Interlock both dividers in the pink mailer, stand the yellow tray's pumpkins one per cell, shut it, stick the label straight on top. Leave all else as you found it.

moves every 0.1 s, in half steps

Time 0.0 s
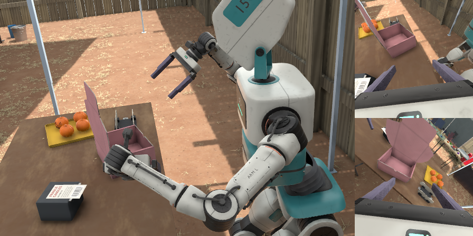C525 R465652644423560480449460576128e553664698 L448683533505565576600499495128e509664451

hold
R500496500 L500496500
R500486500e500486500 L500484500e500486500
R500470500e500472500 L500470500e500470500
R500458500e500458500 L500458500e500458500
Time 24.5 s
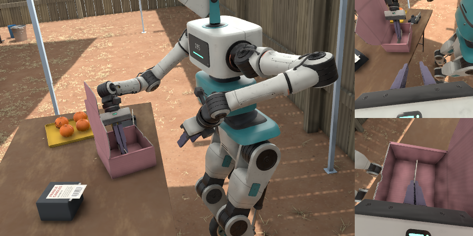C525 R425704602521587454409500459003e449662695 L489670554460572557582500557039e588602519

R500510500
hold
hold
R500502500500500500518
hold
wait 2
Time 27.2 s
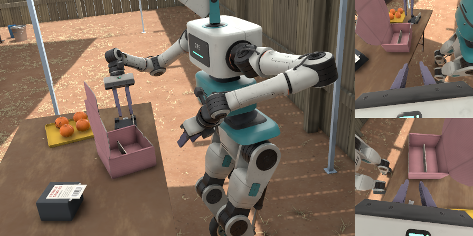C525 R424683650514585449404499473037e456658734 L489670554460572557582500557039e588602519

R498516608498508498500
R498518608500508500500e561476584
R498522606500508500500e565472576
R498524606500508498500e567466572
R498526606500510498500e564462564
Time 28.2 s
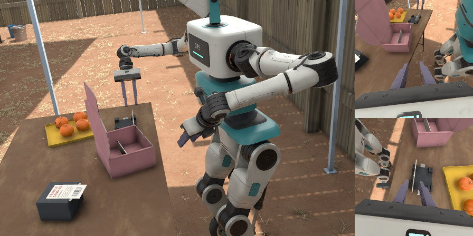C525 R423692697507584446401500486037e485646766 L489670554460572557582500557039e588602519

hold
hold
hold
R500500500500502500500
R500508494
R503524482
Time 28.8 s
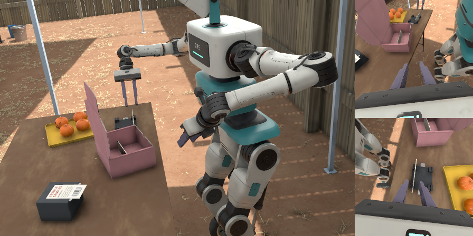C525 R424693696507584446401500487037e486646766 L489670554460572557582500557039e588602519

R503536476
R503538476
R503536478
R503532480
R501524486
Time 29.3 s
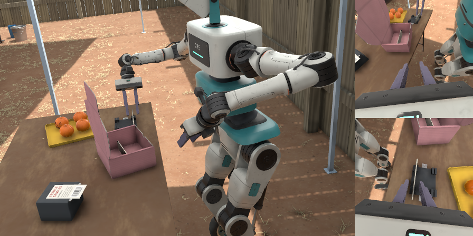C525 R425702690507584446401500487037e485650763 L489670554460572557582500557039e588602519

hold
R500502498
R500500500500500500464
hold
hold
hold
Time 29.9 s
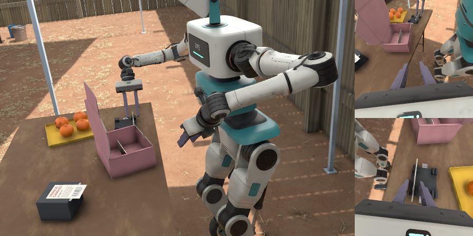C525 R425704689507584446401500487031e485651763 L489670554460572557582500557039e588602519

hold
hold
hold
hold
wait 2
R500484500500500500504
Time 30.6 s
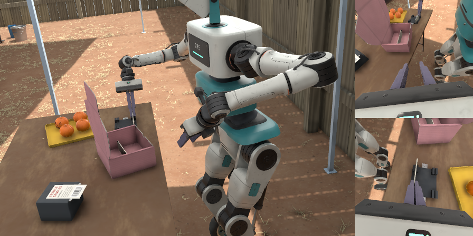C525 R425704689507584446401500487002e485651763 L488670554460572557582500557039e588602519

R500468500
R502456500
R502446500
R500424496500502498500
R500406488500504500500e478472505
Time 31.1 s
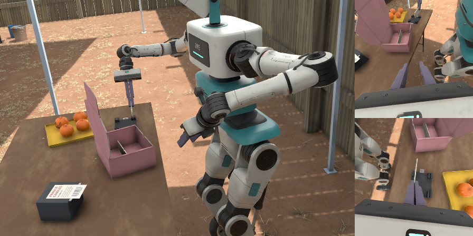C525 R425687689507584446401500488002e483645765 L488670554460572557582500557039e588602519

R501414462500516500500
R503436432500528500500
R503462416498534500500
R503482410498538500500
R503492408498540500500e458534460
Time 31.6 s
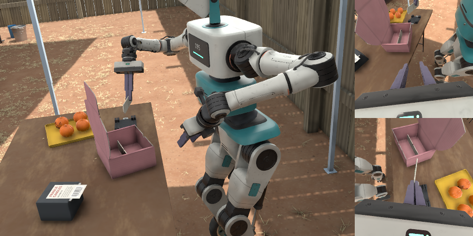C525 R425675669491585447401500516002e475642763 L489670554460572557582500557039e588602519

R503494408498540500500
R503496408498540500500
R503498410498538500500
R505502410498538500500
R505504412498540500500
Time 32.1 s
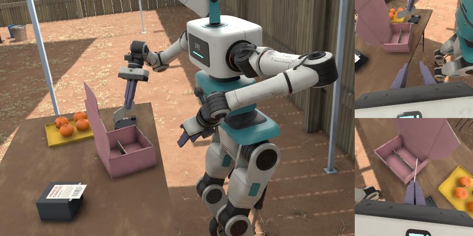C525 R427675644472584453414500551002e459655742 L488670554460572557582500557039e588602519

R503506412498540500500
R503508412498540500500e457524380
R505512414500540500500e454498390
R505514414500538500500e452474398
R505516414498538500500e458462400
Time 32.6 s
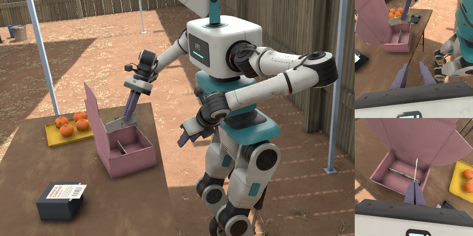C525 R427678620457584467438499579002e446658710 L489670554460572557582500557039e588602519

R507518418498538498500e466458397
R507516428498534498500e476458407
R506512442500526500500e485462425
R503506468500514500500e492476458
R502502490
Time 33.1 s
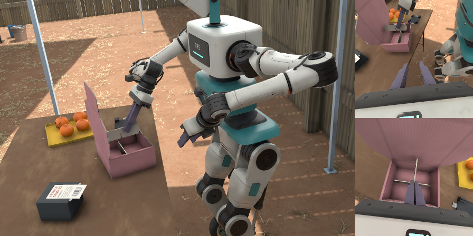C525 R429681605450584478459499591002e441648688 L489670554460572557582500557039e588602519

hold
R500500500498500500500
hold
hold
R500524500e496496506
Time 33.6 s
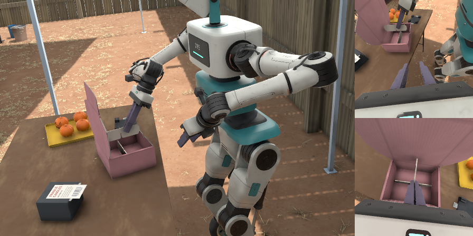C525 R429681605450584477459500591002e441648688 L489670554460572557582500557039e588602519

R500548500e494494512
R500550500e494490512
R500540500e494486508
R500530500e494488504
R500522500e494488502
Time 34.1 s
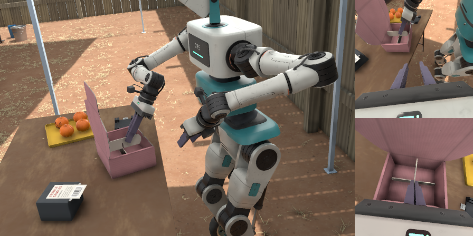C525 R429693605450584477459500591002e439646691 L489670554460572557582500557039e588602519

R500518500e496490500
R500518500e498494500
R500520500
R500520500
R502522502
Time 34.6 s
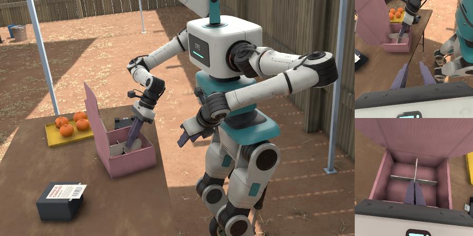C525 R429697605450583477459500591002e439645692 L489670554460572557582500557039e588602519

R502524500
R502526500
R500524500
R500524500
R502532500502500496500
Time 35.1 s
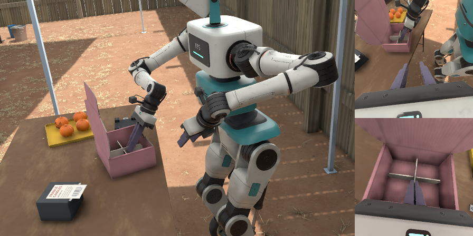C525 R429703605450583477459500591002e440648692 L489670554460572557582500557039e588602519

R500518500
hold
hold
R500500500
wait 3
R500500500500500500520
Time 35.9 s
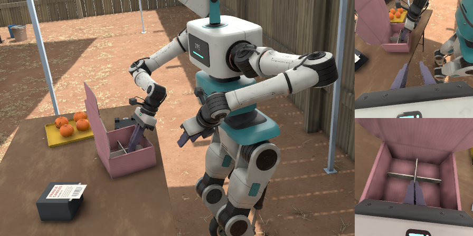C525 R429705605450584477459500591002e440649692 L489670554460572557582500557039e588602519

hold
hold
hold
hold
hold
R498484498
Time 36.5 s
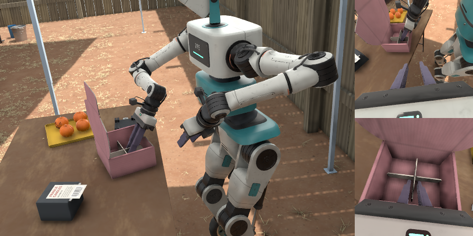C525 R429705605450584477459500591022e440649692 L489670554460572557582500557039e588602519

R498464498
R500444498
R498430502
R487418515502502498500
R473416533502502498540
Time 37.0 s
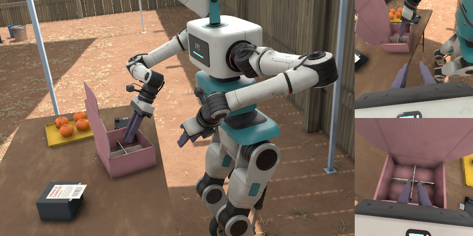C525 R428689606450584478459500591022e437642692 L489670554460572557582500557039e588602519

R456438556502504496540
R441466576502506496540
R433480585502506496540
R431484585502506496540
R431490585502506494531
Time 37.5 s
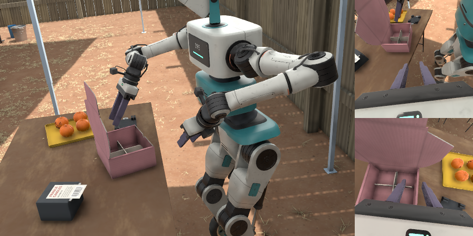C525 R412678626453586481463500593062e435635712 L488670554460572557582500557039e588602519

R431496587502506494500
R431502587502506496500
R433508587502506496500
R433518587502506496500e522486561
R433524585502506496500
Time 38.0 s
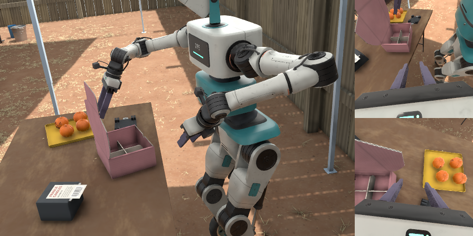C525 R394679650456589485468501595077e441631732 L489670554460572557582500557039e588602519

R433530583502506496500
R435534583502506496500
R437538582502506496500
R439538578502506496500
R448530564502504498500
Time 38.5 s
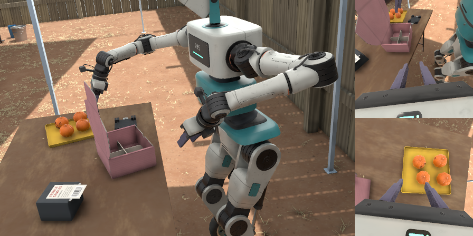C525 R376689672460591488474501596077e446631741 L489670554460572557582500557039e588602519

R460522550502504498500
R479512527
R494504508
hold
hold
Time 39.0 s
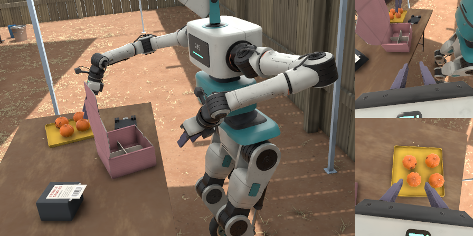C525 R371692679461591490475500597077e447631742 L489670554460572557582500557039e588602519

R490518498
R482536497
R480544495
R480542497
R482540495
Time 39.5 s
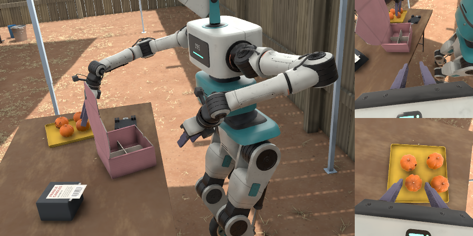C525 R366701678461591490475500597077e445635739 L489670554460572557582500557039e588602519

R484538497
R492524498
hold
hold
R500498500500500500493
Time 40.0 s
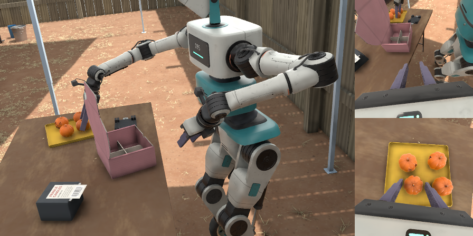C525 R364706678461591490475500597077e445637736 L489670554460572557582500557039e588602519

R498500500
hold
hold
hold
R500500498500500500493
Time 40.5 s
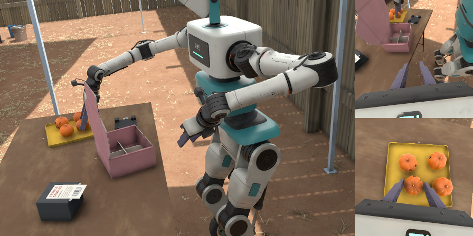C525 R364706677461591490475500597063e445637736 L489670554460572557582500557039e588602519

hold
R500500500500500500493
hold
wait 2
R500500502500500500493
R500500502500500500504
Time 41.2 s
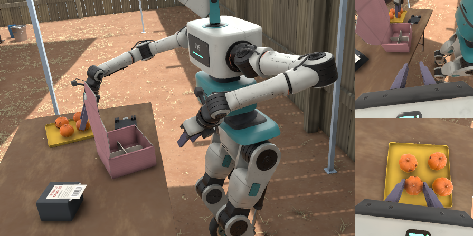C525 R364706677461591490475500597060e445637736 L488670554460572557582500557039e588602519

hold
hold
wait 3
R500474498
R502446498
R506418496
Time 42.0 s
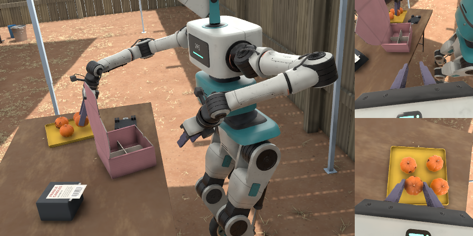C525 R365698677461591490475500597060e445635737 L488670554460572557582500557039e588602519

R514406489e494462508
R531412473500498500500
R552434454500496500500
R570460439500496500500
R577478431500496498500
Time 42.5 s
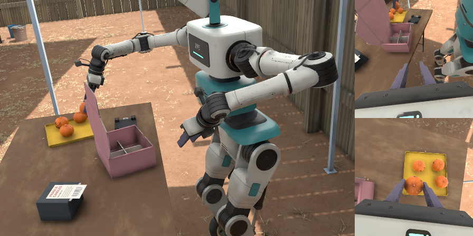C525 R377680666460591489473500596060e443628738 L489670554460572557582500557039e588602519

R579488429500494498500
R579490429500494500500
R579490427500494500500
R577492425
R575496423500496498500
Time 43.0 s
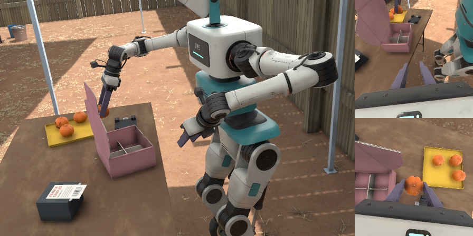C525 R399677646461591487469500595060e439630729 L488670554460572557582500557039e588602519

R573498423500494498500e480504441
R571500421500494500500e479500433
R569504419500494500500e483506423
R567506415
R565508415500496498500
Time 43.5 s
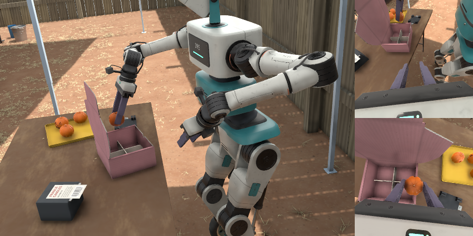C525 R418678624462591486464500593060e434632709 L488670554460572557582500557039e588602519

R563510414500494498500
R561510412498494500500
R561510412498494500500
R559512416498494500500
R547510430
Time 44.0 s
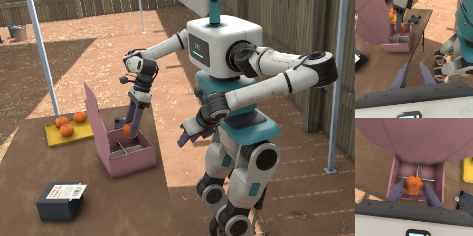C525 R434681600463591483460500591060e436634684 L489670554460572557582500557039e588602519

R536508449500496500500
R519502471
hold
R500500500
hold
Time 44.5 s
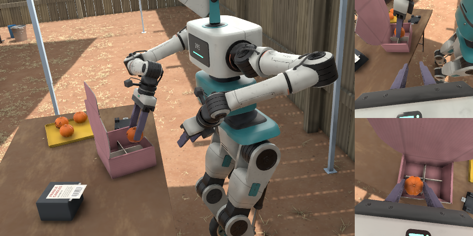C525 R438682595463591483458500591060e438635676 L488670554460572557582500557039e588602519

R500504500
R500520500
R498542502
R500556502
R500562500
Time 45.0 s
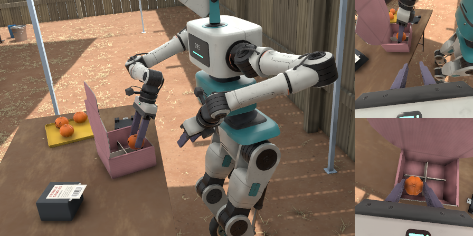C525 R438692595463591483458500591060e439638677 L488670554460572557582500557039e588602519

R500560500
R500556500
R500542500
R500528500
R500522500
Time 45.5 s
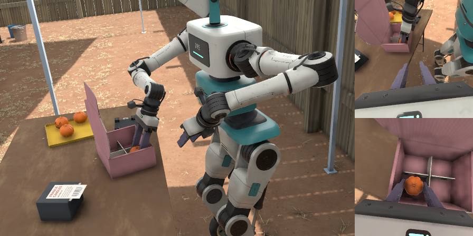C525 R438704595463591483458500591060e441644679 L489670554460572557582500557039e588602519

R500520500500500500510
R500510500500500500508
hold
hold
hold
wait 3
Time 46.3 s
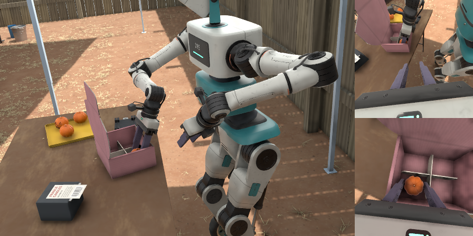C525 R438706595463591483458500591068e441645679 L489670554460572557582500557039e588602519

R500482500
R500462500
R500444500
R498430504
R491416514500502500500
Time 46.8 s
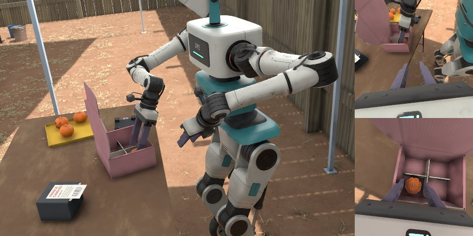C525 R438694596463591483458500591068e439641678 L488670554460572557582500557039e588602519

R477416531500504500508
R458442558500504500500
R443472580500506500500
R435488589500506500500
R435492591502506500500
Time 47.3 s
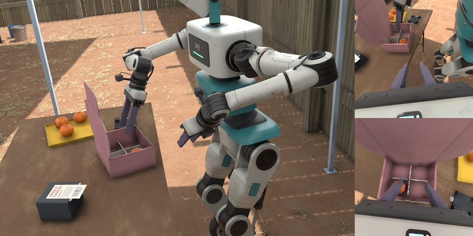C525 R426681612462591484462501593076e434634695 L488670554460572557582500557039e588602519

R435494591502506500500
R435494591500506500500
R437494590500508500500
R437494590502508500500
R437494588502506500500
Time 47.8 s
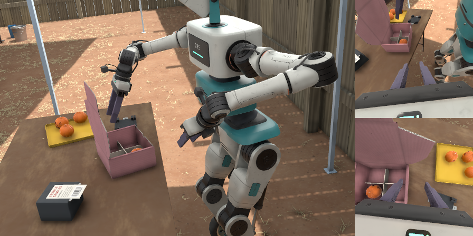C525 R408679637462591487468500595076e436632720 L488670554460572557582500557039e588602519

R435494589500506500500
R435496591500506500500
R435500591500506500500
R435506591502508500500
R435510591502508502500
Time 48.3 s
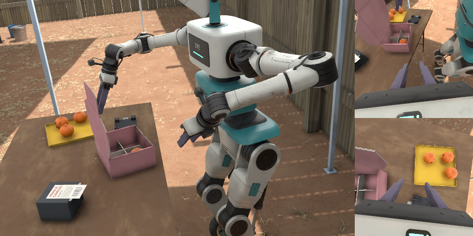C525 R390679662461592489474500596076e444629738 L489670554460572557582500557039e588602519

R437514588500506502500
R437520588500506500500e526488541
R437524588500506500500
R439528586500508500500
R439534584500508502500
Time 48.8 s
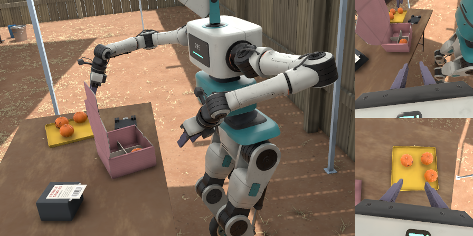C525 R373684686461592491479500598076e450627748 L489670554460572557582500557039e588602519

R441536582500506502500
R451530570500504502500
R464524551502504502500
R481514527
R494504508500502500500
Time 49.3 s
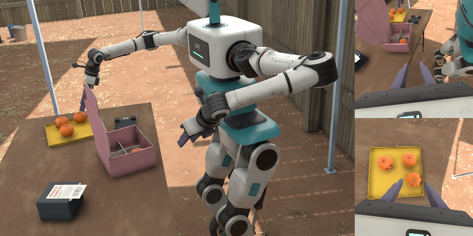C525 R362692702460591493483500599076e451629749 L488670554460572557582500557039e588602519

hold
hold
R494518496
R486536495
R482546495
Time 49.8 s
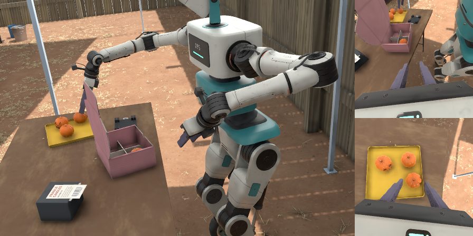C525 R360696702460591493484500599076e450630747 L489670554460572557582500557039e588602519

R480544497
R482540497
R484536499
R492522498
R498506500
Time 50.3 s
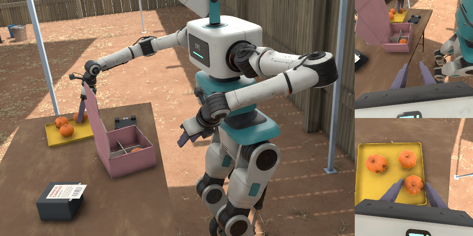C525 R356706701460591493484500599076e448634742 L488670554460572557582500557039e588602519

hold
R500500500500500500493
hold
hold
hold
R500498500500500500493
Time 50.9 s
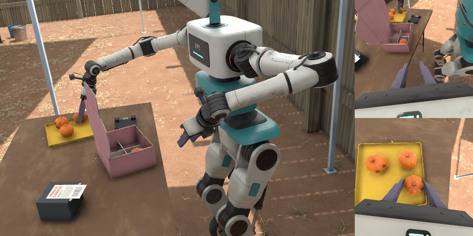C525 R356706701460591493484500599069e448634742 L489670554460572557582500557039e588602519

hold
R498498500500500500493
hold
R500500498
hold
hold
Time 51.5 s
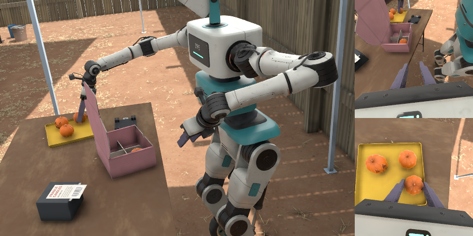C525 R356706701460591493484500599063e448634742 L488670554460572557582500557039e588602519

hold
R500474500
R500446500
R504420496
R512408490500498500500
